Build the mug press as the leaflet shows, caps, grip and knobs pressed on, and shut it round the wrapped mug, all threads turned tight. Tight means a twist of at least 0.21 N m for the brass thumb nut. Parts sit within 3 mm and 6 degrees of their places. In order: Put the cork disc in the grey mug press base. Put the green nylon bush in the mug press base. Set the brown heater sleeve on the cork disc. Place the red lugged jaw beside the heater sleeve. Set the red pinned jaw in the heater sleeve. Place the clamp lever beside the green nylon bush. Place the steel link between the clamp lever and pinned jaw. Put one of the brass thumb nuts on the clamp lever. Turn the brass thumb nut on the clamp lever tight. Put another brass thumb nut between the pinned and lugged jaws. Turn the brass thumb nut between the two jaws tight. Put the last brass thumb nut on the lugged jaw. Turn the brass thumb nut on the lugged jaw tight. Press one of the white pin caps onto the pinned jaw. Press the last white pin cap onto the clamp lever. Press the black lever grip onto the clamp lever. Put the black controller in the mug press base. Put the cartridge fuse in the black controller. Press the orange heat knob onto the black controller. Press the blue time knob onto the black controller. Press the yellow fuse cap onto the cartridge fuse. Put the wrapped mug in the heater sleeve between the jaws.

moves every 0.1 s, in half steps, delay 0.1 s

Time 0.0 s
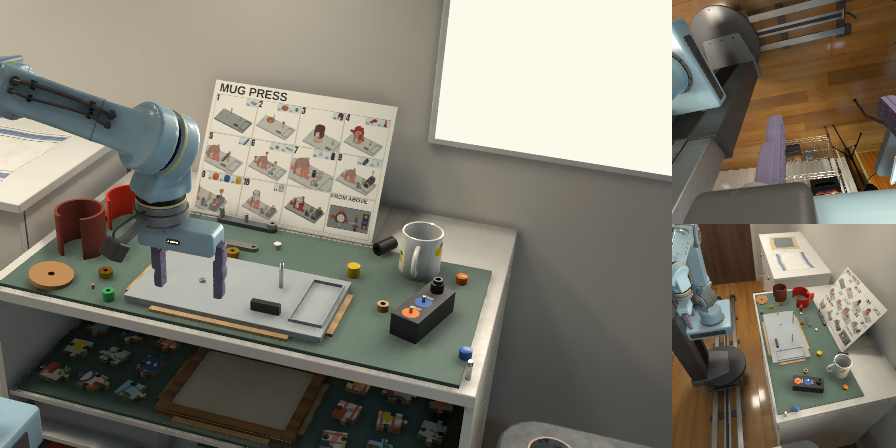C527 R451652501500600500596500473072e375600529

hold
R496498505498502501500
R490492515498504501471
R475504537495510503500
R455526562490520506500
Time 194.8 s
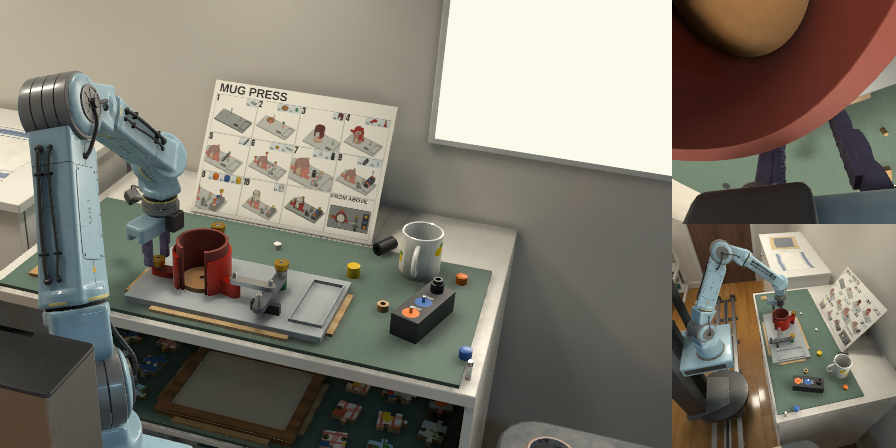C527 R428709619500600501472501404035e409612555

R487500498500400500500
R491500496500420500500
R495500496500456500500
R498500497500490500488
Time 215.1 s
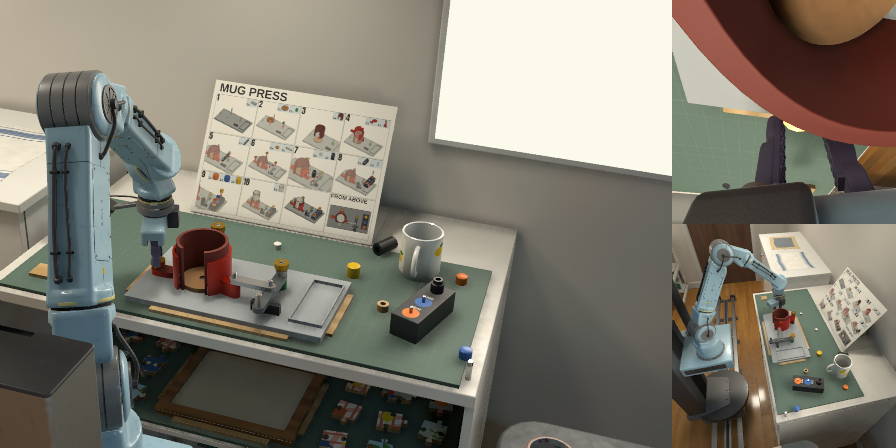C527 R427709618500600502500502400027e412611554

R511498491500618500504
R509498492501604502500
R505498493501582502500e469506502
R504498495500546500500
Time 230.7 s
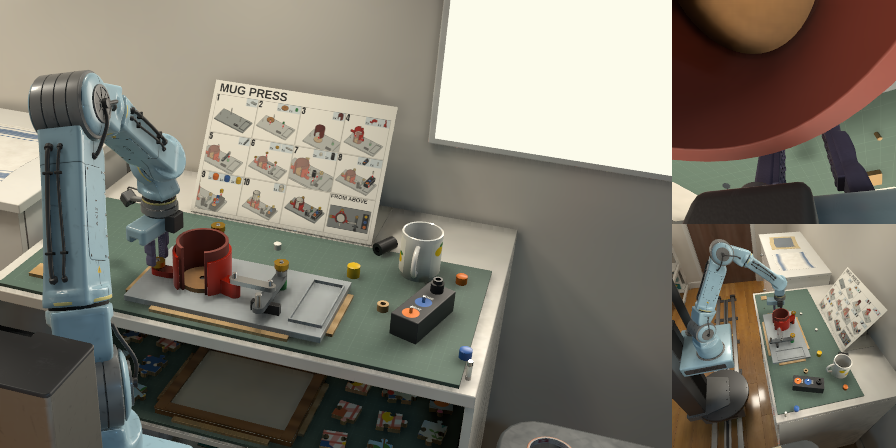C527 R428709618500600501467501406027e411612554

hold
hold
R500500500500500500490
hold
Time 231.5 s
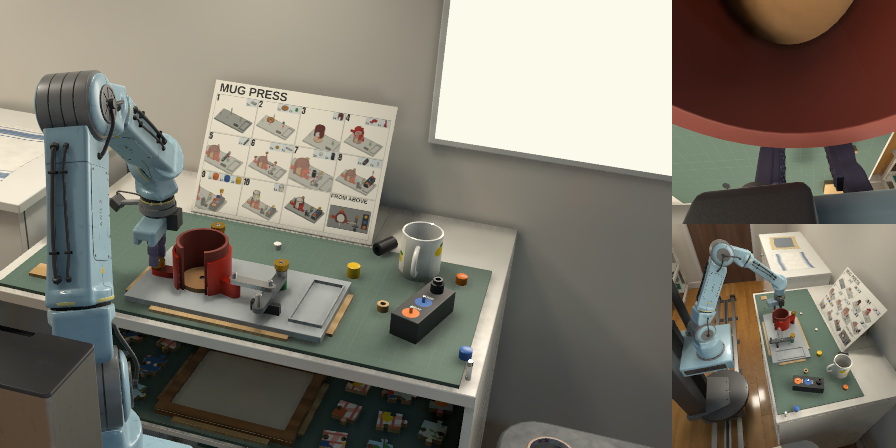C527 R427709618500600501480501402026e412612554

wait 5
R500502500
hold
hold
R497502502500464500510
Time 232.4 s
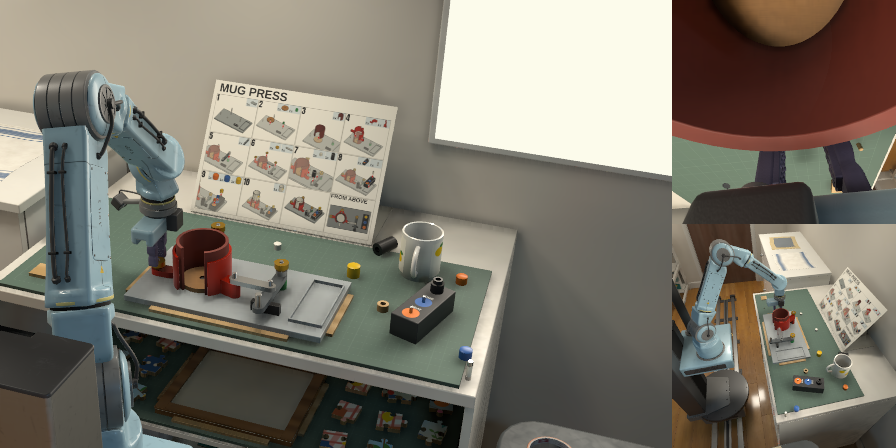C527 R428709618500600501476501403026e412612554

R491502505500428500509
R489502501499414498500
R490500499500418500500
R495500496500450500500
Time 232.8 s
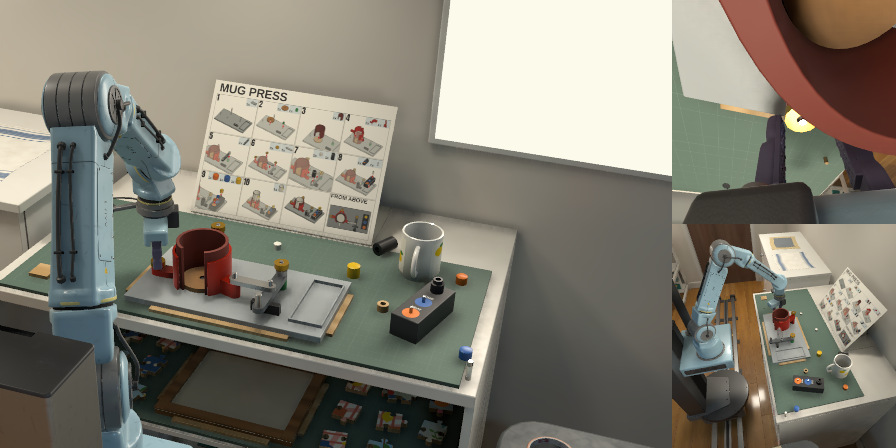C527 R426710618501600501526501403035e415611554

R500500496500488500488
R503500498500528500500
R507500501500562500500
R512500500500594500494
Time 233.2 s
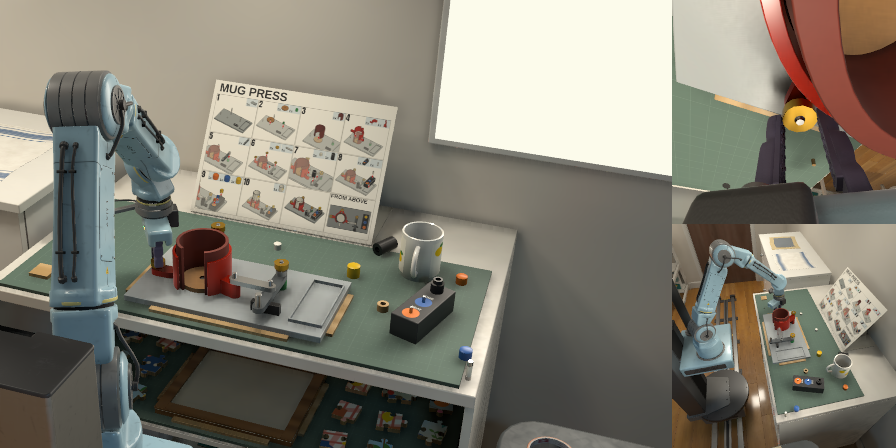C527 R426710618500600501526501403026e416611553

R513500499500606500500
R500500500500500500500
hold
hold
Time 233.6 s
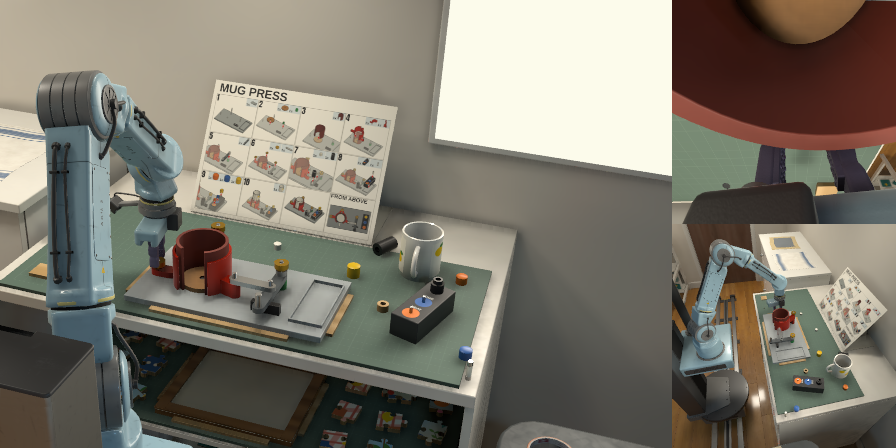C527 R427710618500600501497501400026e413612554

hold
hold
R500500500500500500490
hold
hold
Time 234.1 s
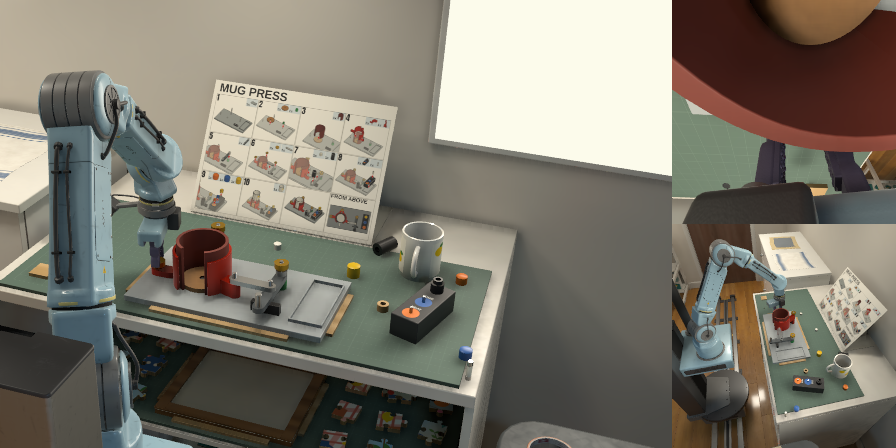C527 R427710618500600501499501400025e414611554

R500500500500506500500
R502500499500514500500
R502500499500514500500
hold
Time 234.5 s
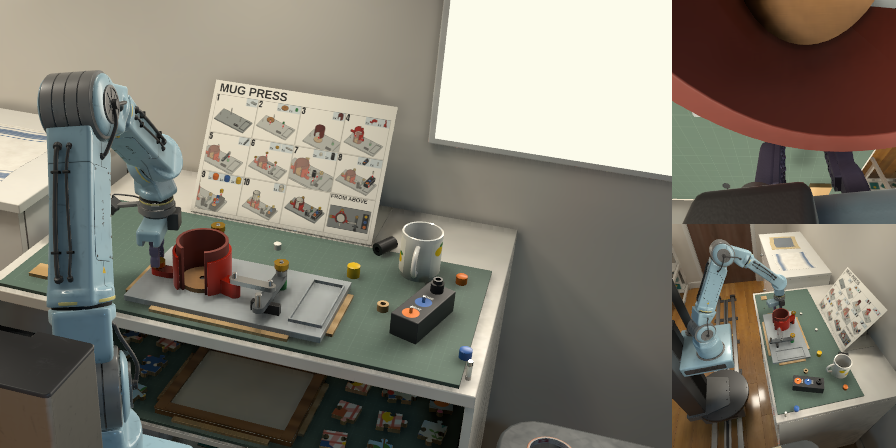C527 R427710618500600501494501400025e413612554

hold
R500500500500504500510
R500500500500504500509
hold
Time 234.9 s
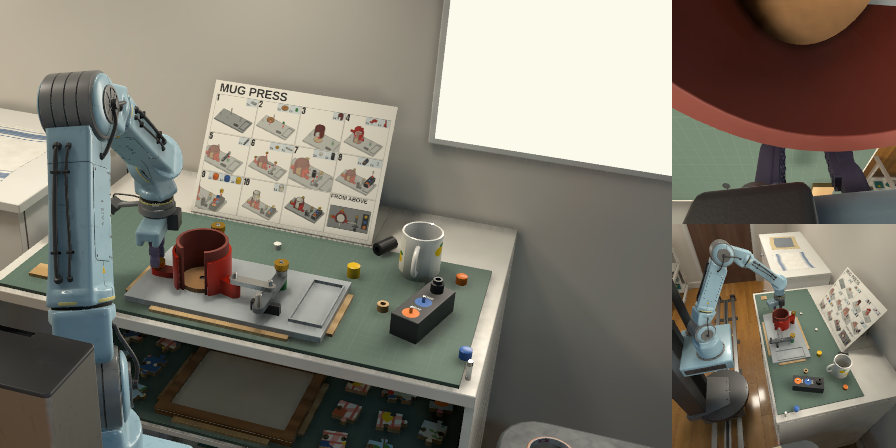C527 R427710618500600501493501400028e413612554

hold
hold
R501498502
R501494502
R501478502
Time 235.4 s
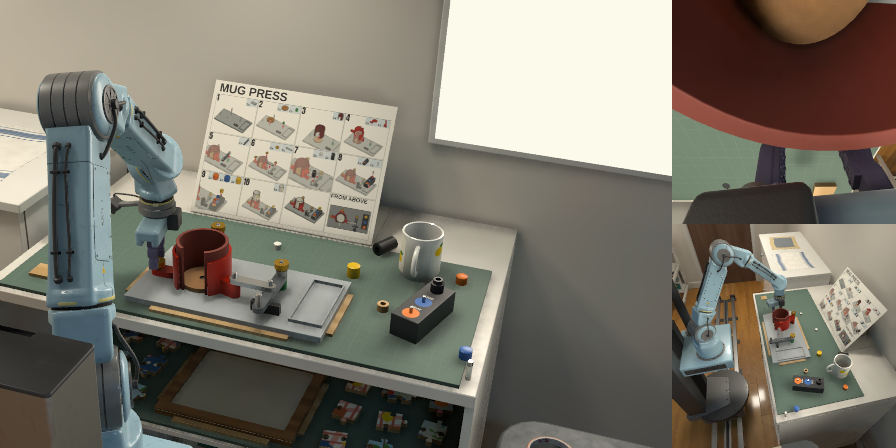C527 R427710618500600501492501400034e413612554

R499460503500498500500
R502444508500494500500
R505446518500488500491
R511476535500476500500
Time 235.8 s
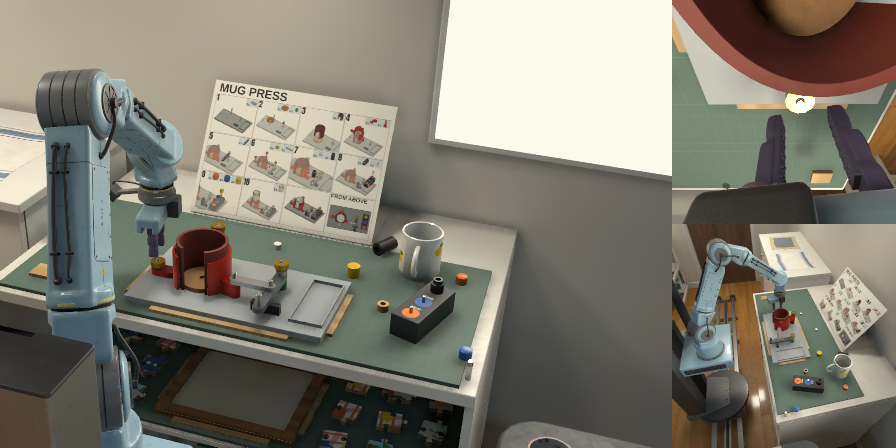C527 R427702619500600501494501400034e414610551

R515508551500464500500
R520524560500458500500
R522524559500456500500
R520526560500456500500
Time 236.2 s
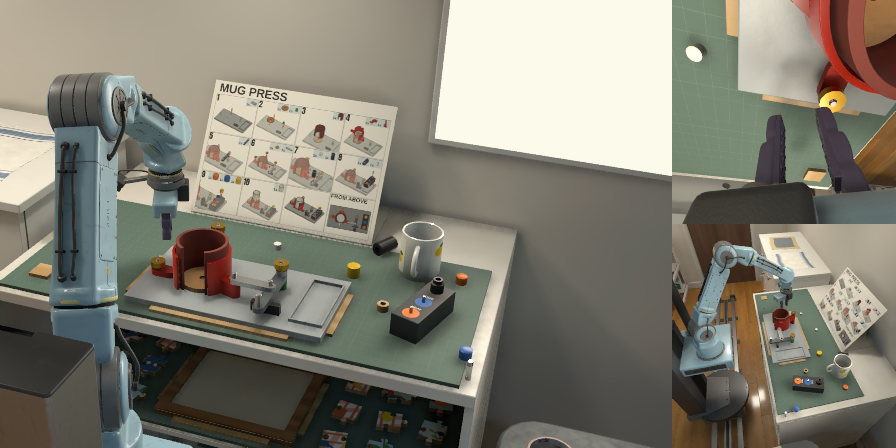C527 R430700629500600501518501402025e416614558

R520526560500456500500
R520526560500458500500
R519524558502458499500
R516522553503462501500
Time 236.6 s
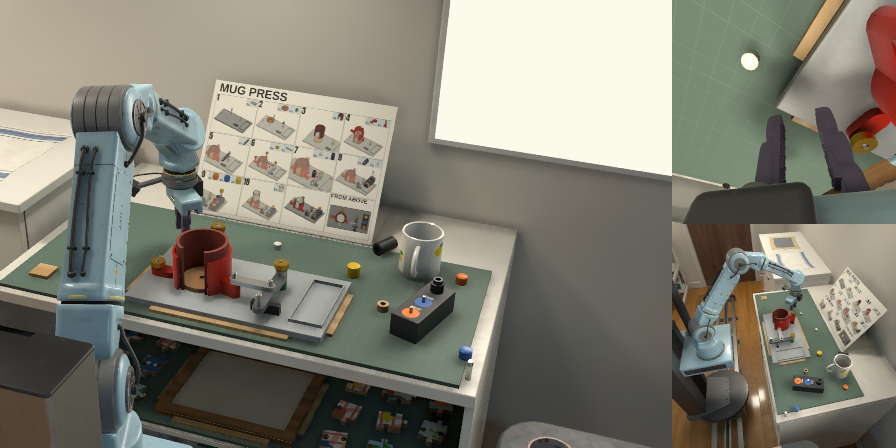C527 R435706644501600500552500415025e422625572

R514522545501468502500
R511524528500478500500
R503522514502490499500
R500512504
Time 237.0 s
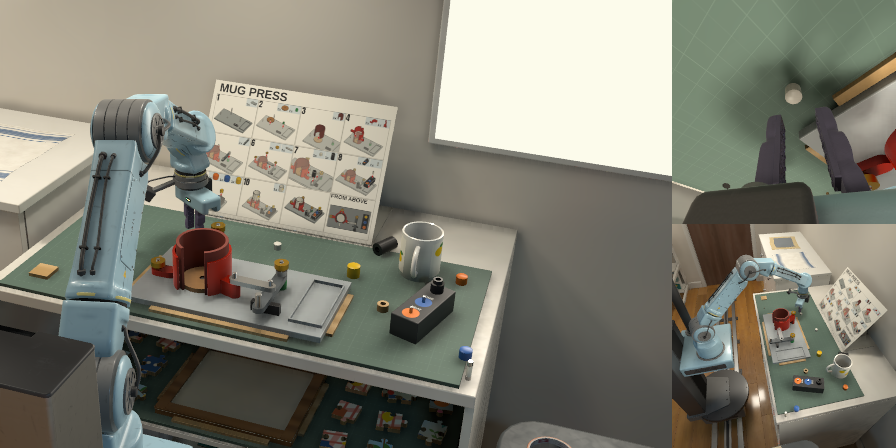C527 R438710652500600500568500427025e425630578

R500506500500500500500
hold
hold
R503516501
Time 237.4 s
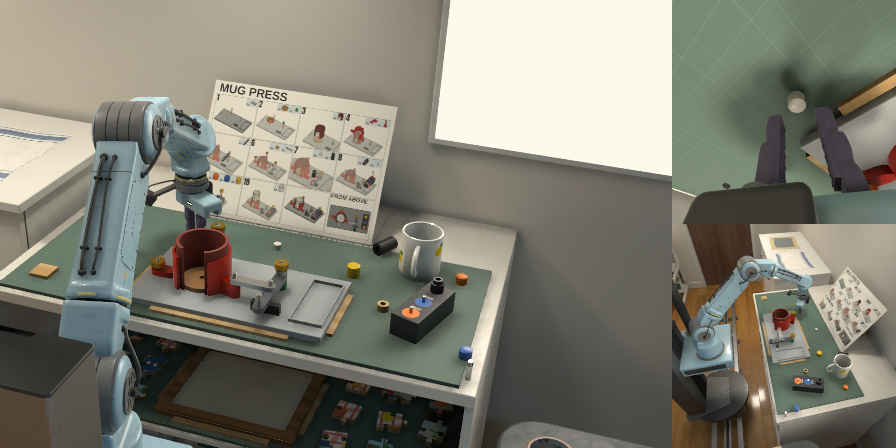C527 R438712652500600501569500428025e425631578

R504532500
R505530497
R504516495
R503508496
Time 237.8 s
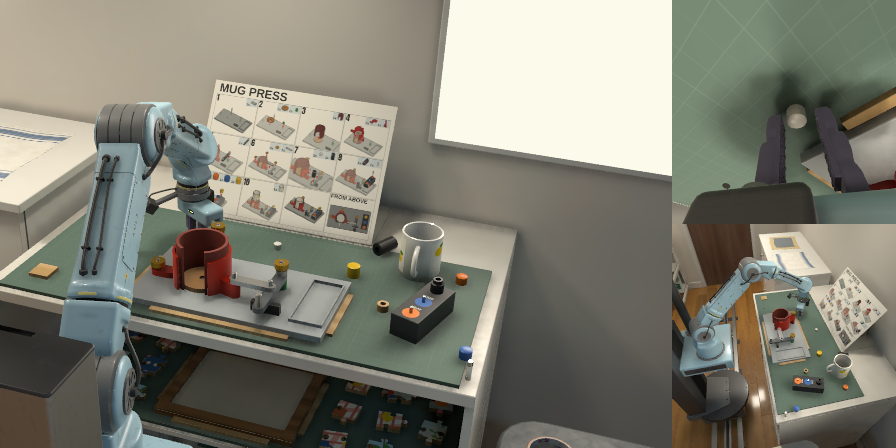C527 R439717652500600501569500428025e426632580

hold
hold
R500498500500498500475
hold
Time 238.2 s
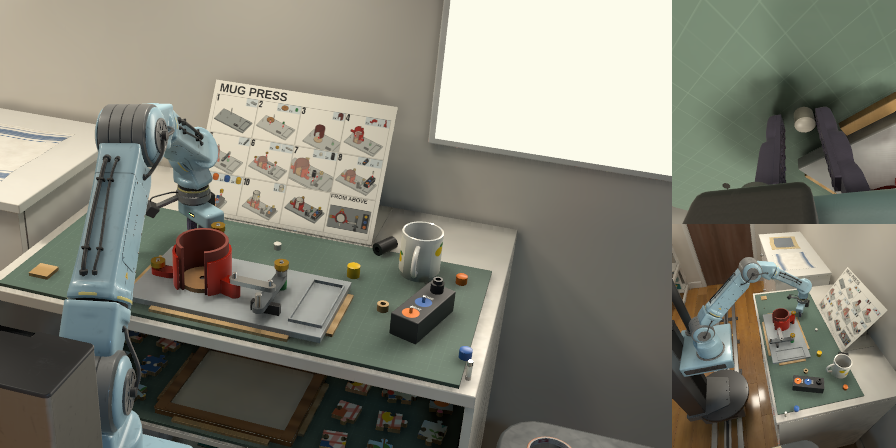C527 R439718652500600501569501428025e426632580

R500500500500500500500
hold
hold
hold
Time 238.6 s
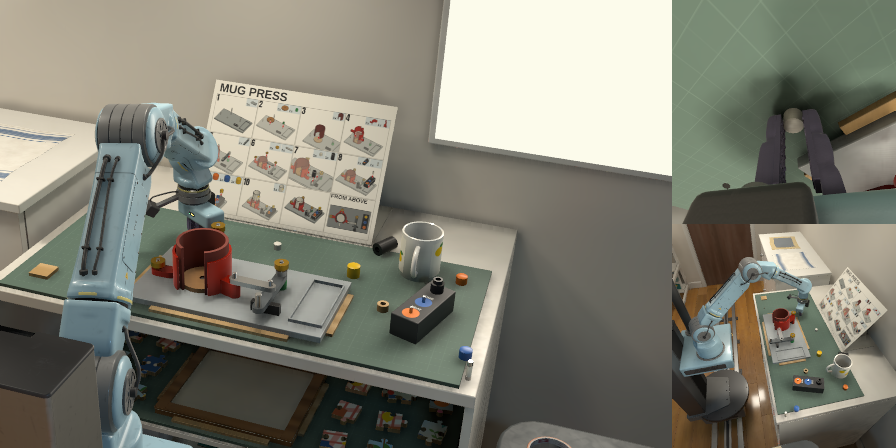C527 R439718652500600501569501428015e426632580

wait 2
R500482500
R498460501
R500430500
R502414499
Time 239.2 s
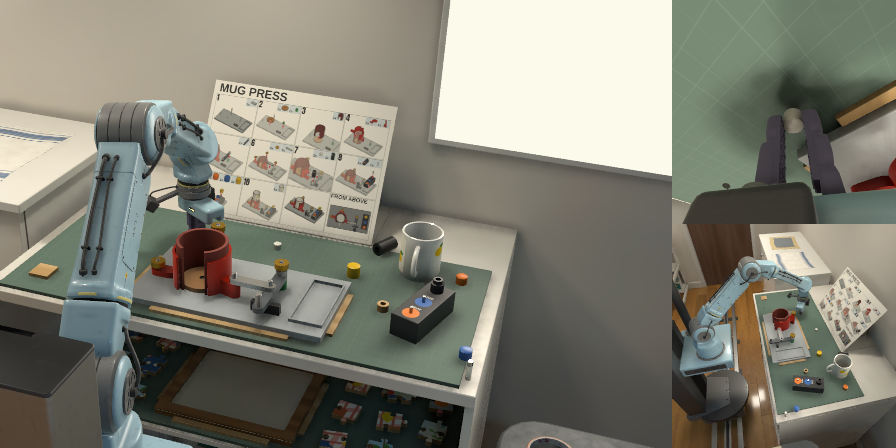C527 R439712652501600501569500428015e426630577

R507408487
R514416472
R526434444
R538456421
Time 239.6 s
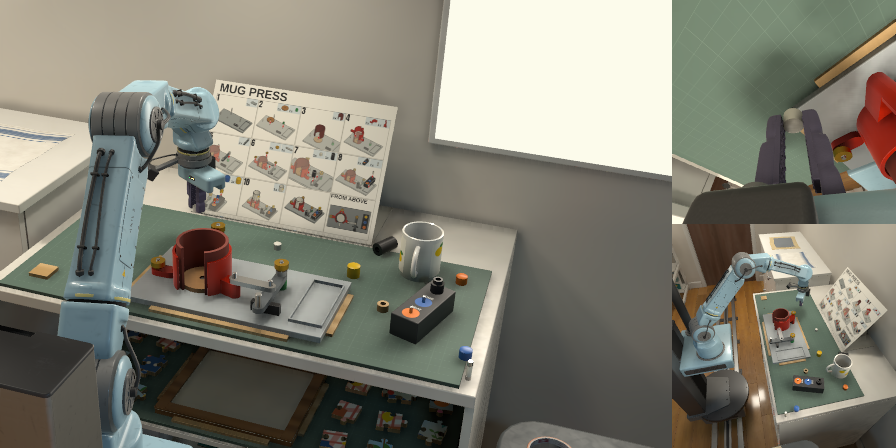C527 R441695648501600501569500428015e426624571

R547470405
R551478398
R550480396
R549482395
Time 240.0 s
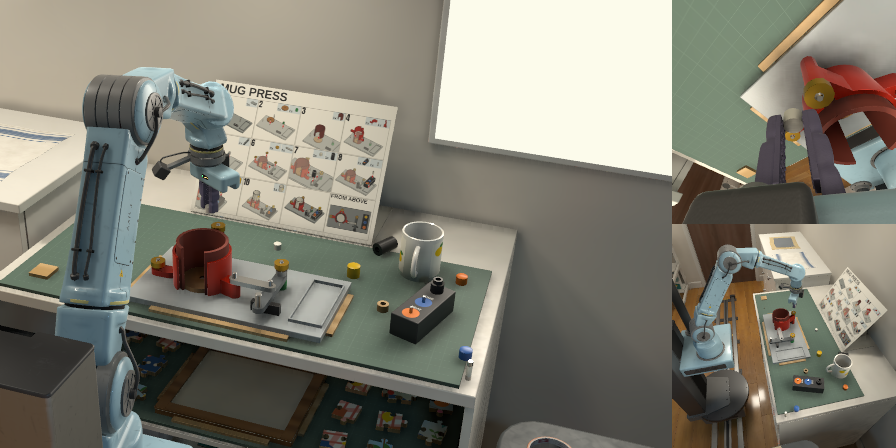C527 R450688629501600501569501428015e429612555

R548488397
R543498409
R532514431
R524532450
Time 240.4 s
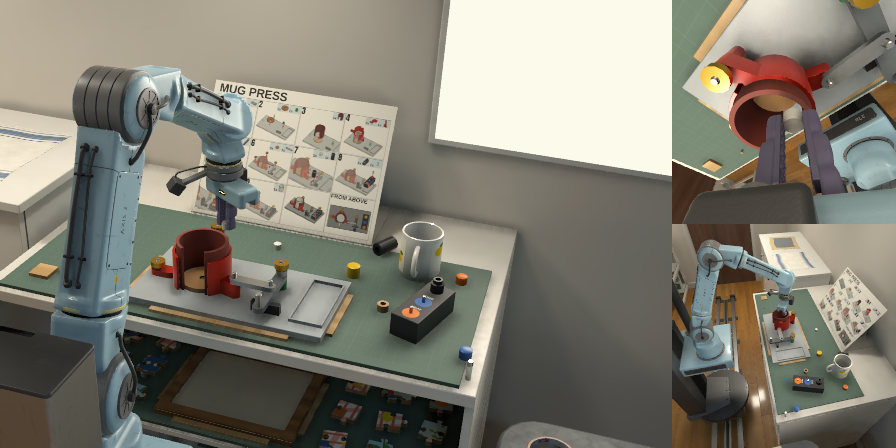C527 R460686607501600501569501428015e431604538

R516548468
R512554480
R505550488
R500540496
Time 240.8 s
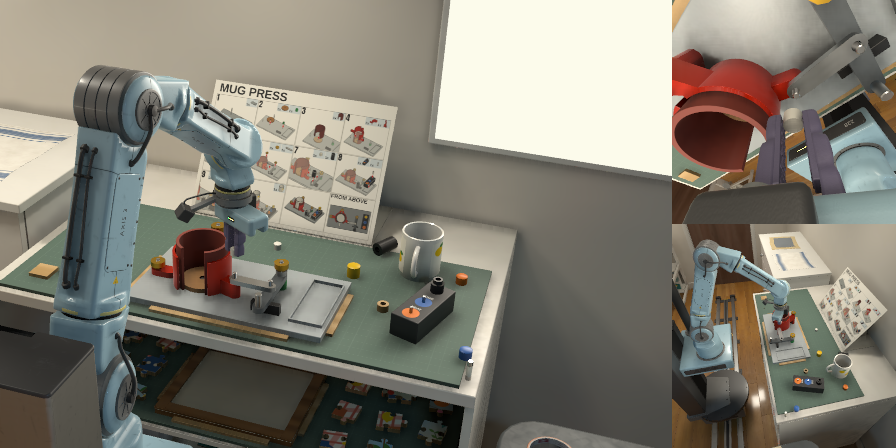C527 R464696599500600501570500428015e432604538

R500520500
R500506500
R500500500
hold
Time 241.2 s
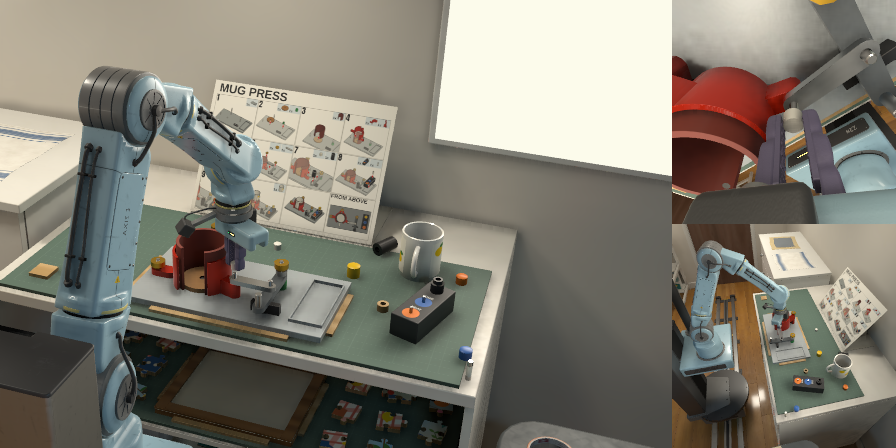C527 R464700599501600501570500428015e433605539

hold
R499504498
R500508496
R501510497
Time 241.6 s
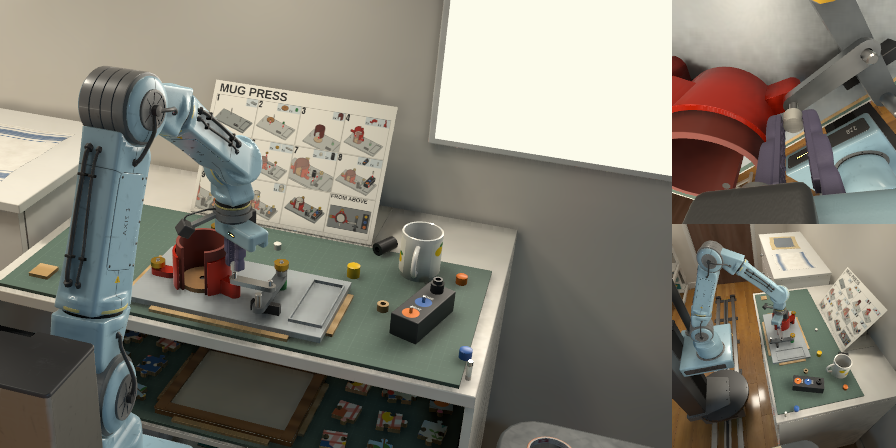C527 R464701599501600501570500428015e433605539

R499510498
R500512500
R500512500
R500512500
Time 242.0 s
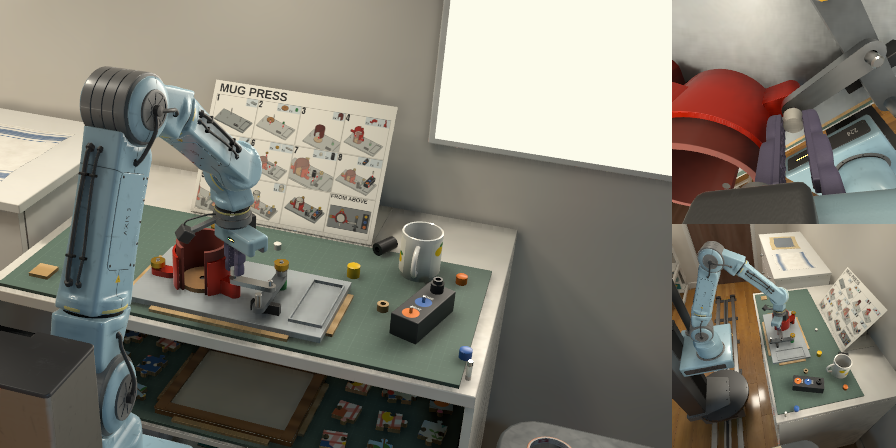C527 R464703598501600501570500428015e433605540

R500512500
R500512500
R500516500
R500500500
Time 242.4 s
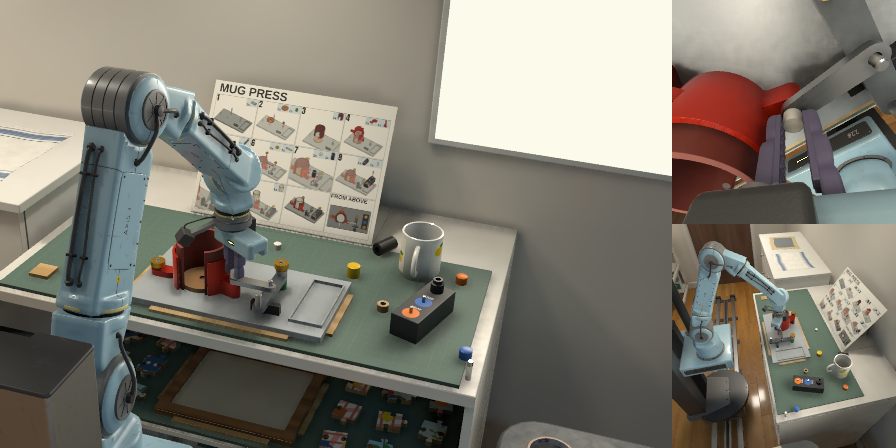C527 R464704598501600501570500428015e433605541

hold
hold
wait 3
R500498500501500502500
hold
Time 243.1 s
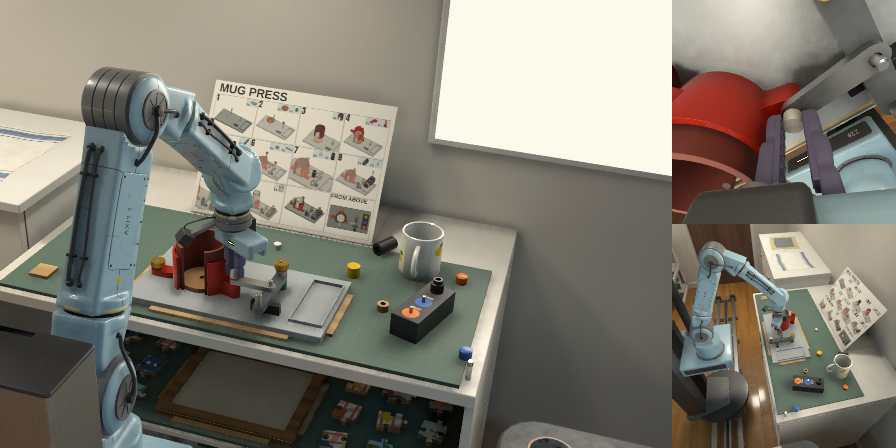C527 R464704598501600501570500428015e433605541

hold
R500500500
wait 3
R500500500500500500510
R500500500500500500505
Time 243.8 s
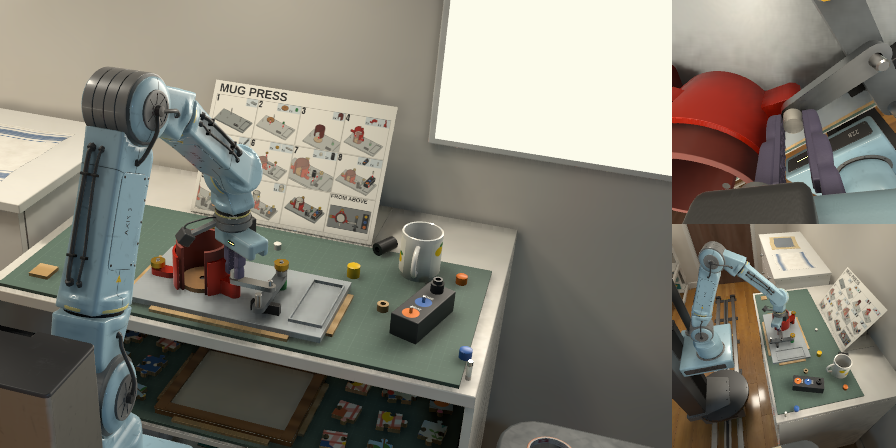C527 R464704598500600501570501428016e434605541

hold
hold
hold
R500498500
R499496503
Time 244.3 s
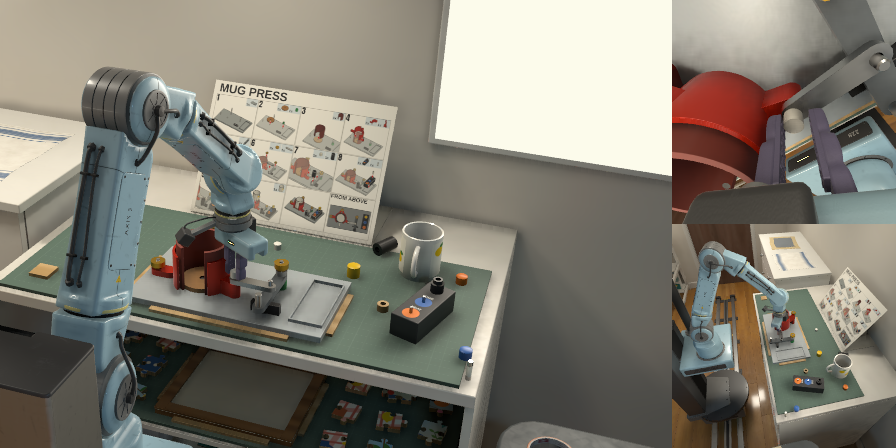C527 R464704598500600501570501428020e434605541

R497482504
R498466501
R500442500
R500422504500498500500
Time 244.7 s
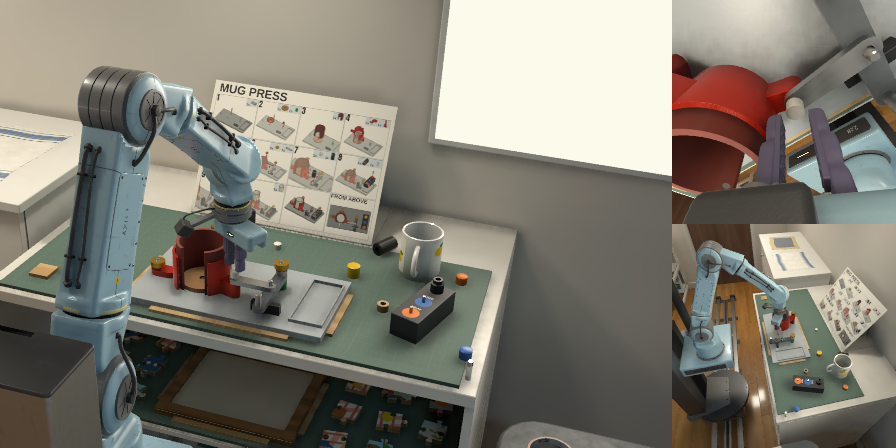C527 R464697599500600501570501428020e432604537

R507432524
R514460549500500500506
R524504579
R529536596
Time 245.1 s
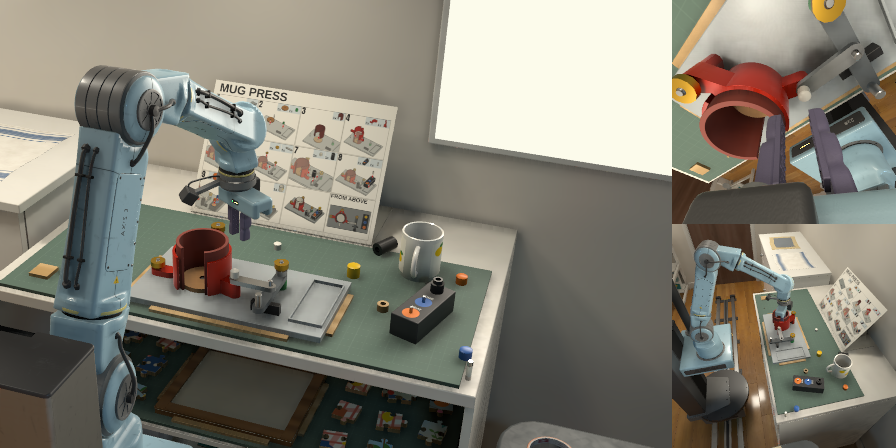C527 R466687608501600501570501428026e433606541

R533554608
R533558612
R531556609
R532558610
